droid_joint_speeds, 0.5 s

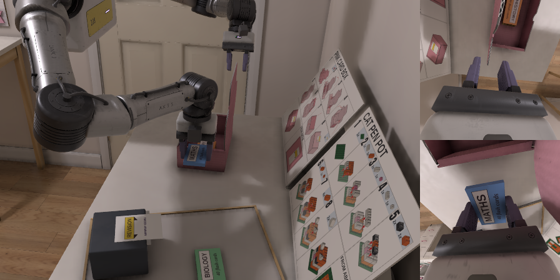R joints 46 59 -65 116 65 -87 -37, 422 -302 903, 0 0 -100, 100 0 0, 54. L joints 67 30 -73 104 81 -75 -23, 498 30 1017, 1 -44 -90, -100 4 -2, 36. Torso joints 470. Base. Camera 547 -1199 1473, -9 86 -51, 99 12 3

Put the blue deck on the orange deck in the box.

[-0.02, -0.06, -0.02, 0.11, -0.06, -0.06, 0.21, 0.45, 0.00, 0.00, 0.00, 0.00, 0.00, 0.00, 0.00, 0.61, 0.000, 0.000, 0.000, 0.000]
